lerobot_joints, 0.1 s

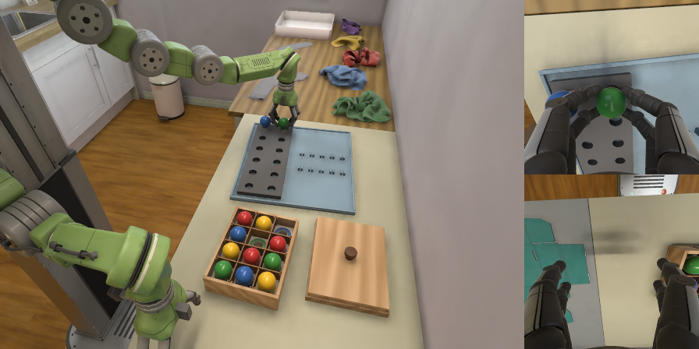R joints 14 -19 68 65 117 151 13, 459 -292 148, 0 0 -100, 0 100 0, 126, tips 18 -74 147, 18 74 147, -18 74 147, -18 -74 147. L joints 43 46 8 33 146 106 -80, 509 594 63, -1 0 -100, 100 -6 -1, 27, tips 18 21 146, 18 -22 146, -18 -22 146, -18 21 146. Torso joints 804. Base. Camera 679 -495 784, -17 72 -67, 97 23 0
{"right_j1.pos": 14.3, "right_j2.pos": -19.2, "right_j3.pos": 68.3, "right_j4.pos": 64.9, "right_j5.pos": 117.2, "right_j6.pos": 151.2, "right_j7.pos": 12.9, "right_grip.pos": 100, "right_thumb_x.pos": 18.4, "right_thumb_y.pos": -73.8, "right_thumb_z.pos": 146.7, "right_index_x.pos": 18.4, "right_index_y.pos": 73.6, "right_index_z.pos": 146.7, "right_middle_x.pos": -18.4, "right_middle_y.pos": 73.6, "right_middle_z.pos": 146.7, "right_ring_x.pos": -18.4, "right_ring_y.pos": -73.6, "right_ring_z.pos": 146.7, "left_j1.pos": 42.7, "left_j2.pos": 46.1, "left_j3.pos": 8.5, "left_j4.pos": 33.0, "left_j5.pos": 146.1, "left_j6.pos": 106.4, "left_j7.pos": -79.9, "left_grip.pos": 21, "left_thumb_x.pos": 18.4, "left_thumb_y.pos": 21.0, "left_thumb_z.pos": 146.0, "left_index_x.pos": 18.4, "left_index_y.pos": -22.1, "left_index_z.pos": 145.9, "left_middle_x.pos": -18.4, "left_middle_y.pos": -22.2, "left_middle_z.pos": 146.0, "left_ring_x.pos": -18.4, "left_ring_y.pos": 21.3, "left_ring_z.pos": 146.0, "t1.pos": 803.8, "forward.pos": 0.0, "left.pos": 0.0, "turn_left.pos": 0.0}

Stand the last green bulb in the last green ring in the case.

{"right_j1.pos": 14.4, "right_j2.pos": -19.2, "right_j3.pos": 68.3, "right_j4.pos": 64.9, "right_j5.pos": 117.2, "right_j6.pos": 151.2, "right_j7.pos": 12.8, "right_grip.pos": 100, "right_thumb_x.pos": 18.4, "right_thumb_y.pos": -73.8, "right_thumb_z.pos": 146.7, "right_index_x.pos": 18.4, "right_index_y.pos": 73.6, "right_index_z.pos": 146.7, "right_middle_x.pos": -18.4, "right_middle_y.pos": 73.6, "right_middle_z.pos": 146.7, "right_ring_x.pos": -18.4, "right_ring_y.pos": -73.6, "right_ring_z.pos": 146.7, "left_j1.pos": 42.7, "left_j2.pos": 44.7, "left_j3.pos": 10.9, "left_j4.pos": 34.2, "left_j5.pos": 144.5, "left_j6.pos": 109.6, "left_j7.pos": -81.5, "left_grip.pos": 10, "left_thumb_x.pos": 18.2, "left_thumb_y.pos": 14.9, "left_thumb_z.pos": 143.9, "left_index_x.pos": 18.4, "left_index_y.pos": -13.6, "left_index_z.pos": 143.4, "left_middle_x.pos": -18.4, "left_middle_y.pos": -12.5, "left_middle_z.pos": 143.2, "left_ring_x.pos": -18.4, "left_ring_y.pos": 11.7, "left_ring_z.pos": 143.0, "t1.pos": 803.9, "forward.pos": 0.0, "left.pos": 0.0, "turn_left.pos": 0.0}
